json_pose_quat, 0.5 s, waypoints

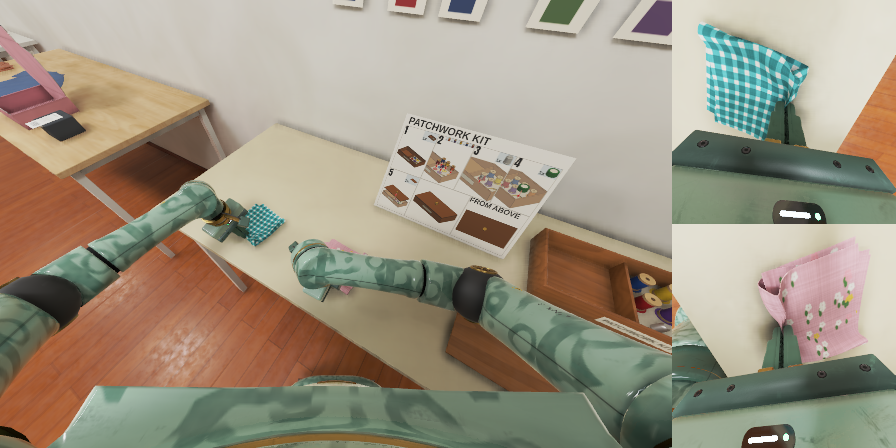R 381 19 15, 24 -12 -96, 85 -45 27, 2. L 537 297 15, 21 -13 -97, -81 53 -25, 2. Base. Head 1 53. Camera 137 1 595, 60 1 -80, 1 -100 0
{"right": {"position": [0.381, 0.019, 0.015], "rotation": [0.114, 0.850, 0.510, 0.072], "gripper": 0.002}, "left": {"position": [0.537, 0.297, 0.015], "rotation": [0.062, -0.472, 0.873, -0.109], "gripper": 0.002}, "base": [0.000, 0.000, 0.000], "head": [0.012, 0.921]}

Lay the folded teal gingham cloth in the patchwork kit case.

{"right": {"position": [0.381, 0.019, 0.013], "rotation": [0.114, 0.850, 0.509, 0.070], "gripper": 0.000}, "left": {"rotation": [0.062, -0.473, 0.872, -0.107], "gripper": 0.056}, "base": [0.000, 0.000, -0.001]}
